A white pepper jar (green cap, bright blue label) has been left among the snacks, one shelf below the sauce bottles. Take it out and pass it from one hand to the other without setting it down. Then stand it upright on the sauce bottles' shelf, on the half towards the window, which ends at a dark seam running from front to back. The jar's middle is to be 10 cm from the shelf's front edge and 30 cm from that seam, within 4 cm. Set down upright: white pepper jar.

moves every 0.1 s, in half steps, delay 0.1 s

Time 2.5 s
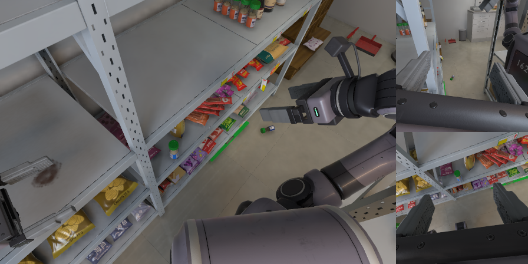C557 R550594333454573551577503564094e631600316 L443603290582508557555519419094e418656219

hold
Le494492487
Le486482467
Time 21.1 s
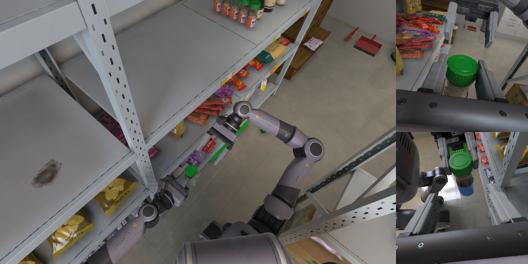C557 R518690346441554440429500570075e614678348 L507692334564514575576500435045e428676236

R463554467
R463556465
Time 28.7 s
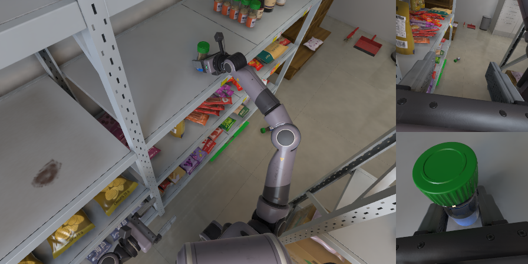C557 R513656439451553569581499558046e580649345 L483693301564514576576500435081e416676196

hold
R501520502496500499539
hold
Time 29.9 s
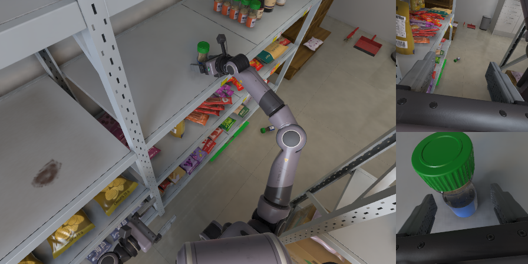C557 R516655435451554568581500558085e585647342 L483693301564514575576500435081e416675196

R552468428
R552472428
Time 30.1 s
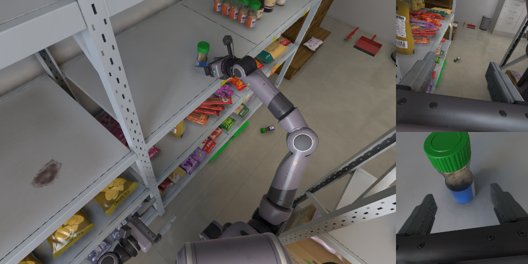C557 R521652429451554568581500558085e592645338 L483693301564514575576500435081e416675196

R547478434499500498500
R540484444
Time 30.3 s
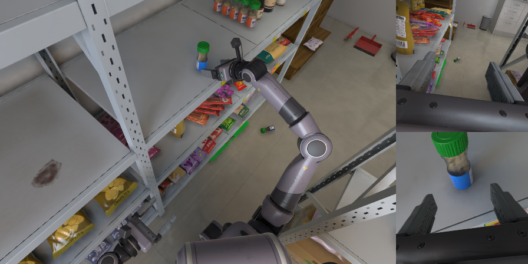C557 R526649421451554568581501558085e599644333 L483693301564514575576500435081e416675196

R533488455
R523492470
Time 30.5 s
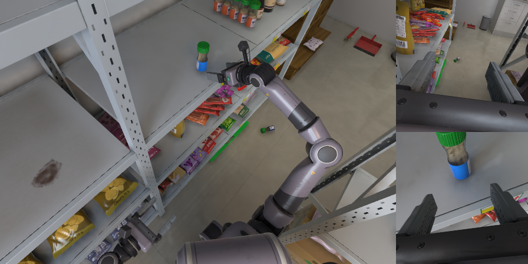C557 R531647415451554568581500558085e604644329 L483693301564514575576500435081e416675196

R511496486
R501500498
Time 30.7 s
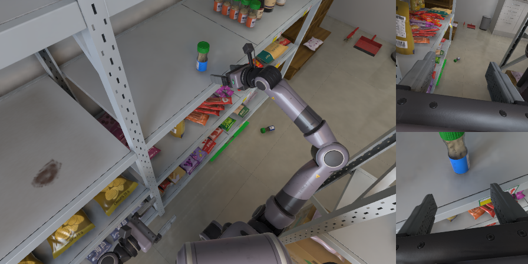C557 R533646412451554568581500558085e607644326 L483693301564514575576500435081e416675196

hold
hold
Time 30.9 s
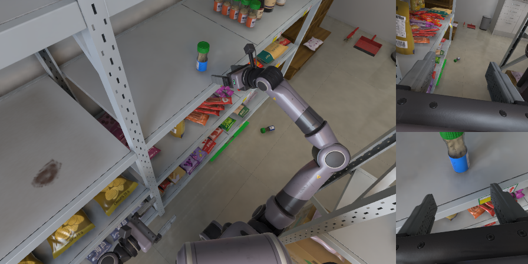C557 R534646411451555568581500558085e608644326 L483693301564514576576500435081e416675196

hold
hold
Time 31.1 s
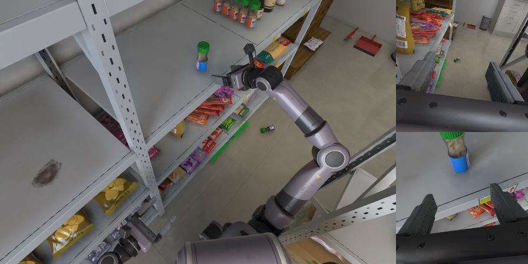C557 R534646411451555568581500558085e608644326 L483693301564514576576500435081e416675196

hold
hold
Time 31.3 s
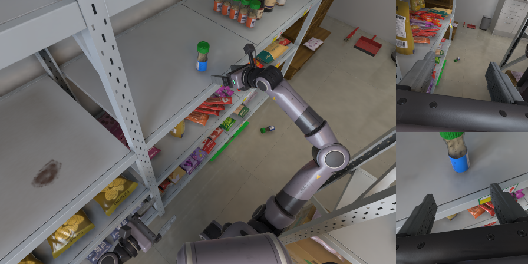C557 R533646411451555568581500558085e608644326 L483693301564514576576500435081e416675196

hold
hold
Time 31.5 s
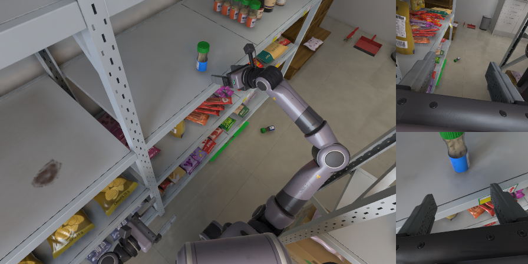C557 R533646411451555568581500558085e607644326 L483693301564514576576500435081e416675196

hold
hold
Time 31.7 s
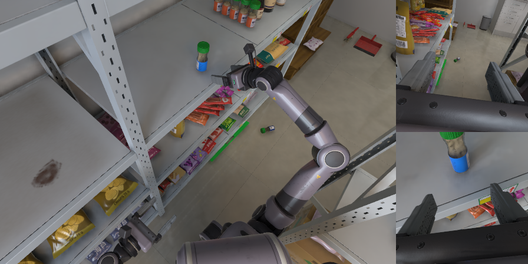C557 R533646411451555568581500558085e607644326 L483693301564514576576500435081e416675196

done
